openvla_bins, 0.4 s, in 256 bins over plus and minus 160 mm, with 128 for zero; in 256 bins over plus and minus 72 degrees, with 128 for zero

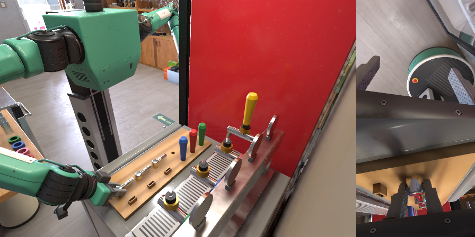R -193 233 644, 44 35 83, -75 -37 56, 25. L 57 -181 1372, 1 84 54, 2 54 -84, 110. Base. Camera 1431, -1 -84 -55

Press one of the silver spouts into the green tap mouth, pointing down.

128 122 125 128 128 128 0 128 128 128 128 128 128 255 128 128 128
